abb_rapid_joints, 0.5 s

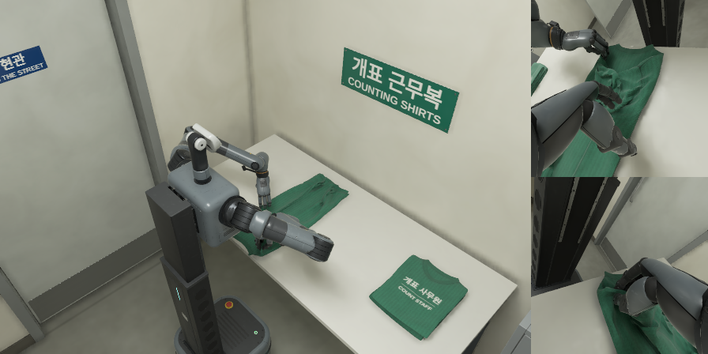R joints 42 65 -84 128 92 -43 -66, 271 -75 29, -7 9 -99, -52 85 11, 0, tips 19 46 120, 25 60 125, 6 58 124, -13 53 121. L joints 55 61 -75 113 92 -64 -65, 453 144 81, 14 22 -97, 51 82 26, 80, tips 17 2 123, 28 -94 124, 6 -95 125, -17 -95 121. Torso joints 733. Base. Camera -595 -1146 1668, 49 58 -65, 74 -67 -4
T_ROB_R: MoveAbsJ [42.4,64.8,-84.2,128.3,92.1,-43.0,-66.2], vmax, fine, tool0;
T_ROB_R: g_MoveTo 0.0;
T_ROB_R: Set_thumb [18.5,45.7,119.9];
T_ROB_R: Set_index [24.7,59.9,124.9];
T_ROB_R: Set_middle [5.6,58.1,124.4];
T_ROB_R: Set_ring [-13.1,52.6,120.9];
T_ROB_L: MoveAbsJ [55.1,61.3,-75.1,112.6,91.7,-63.6,-65.3], vmax, fine, tool0;
T_ROB_L: g_MoveTo 79.8;
T_ROB_L: Set_thumb [16.9,1.6,123.5];
T_ROB_L: Set_index [27.9,-94.3,124.4];
T_ROB_L: Set_middle [5.6,-95.1,124.7];
T_ROB_L: Set_ring [-16.9,-94.7,121.4];
Set_torso [732.5];
Set_base [0.0,0.0,0.0];

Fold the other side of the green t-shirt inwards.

T_ROB_R: MoveAbsJ [42.3,64.4,-84.5,128.5,91.2,-42.8,-65.4], vmax, fine, tool0;
T_ROB_R: Set_thumb [18.5,52.7,116.9];
T_ROB_R: Set_index [23.6,48.8,120.9];
T_ROB_R: Set_middle [5.6,54.0,122.4];
T_ROB_R: Set_ring [-13.1,55.6,120.9];
T_ROB_L: MoveAbsJ [55.2,61.3,-75.0,112.6,91.8,-63.7,-65.3], vmax, fine, tool0;
T_ROB_L: g_MoveTo 79.9;
T_ROB_L: Set_thumb [17.0,1.9,123.4];
T_ROB_L: Set_index [28.0,-94.4,124.4];
T_ROB_L: Set_middle [5.6,-94.7,124.7];
T_ROB_L: Set_ring [-17.0,-94.8,121.4];
Set_base [-0.2,0.0,0.0];
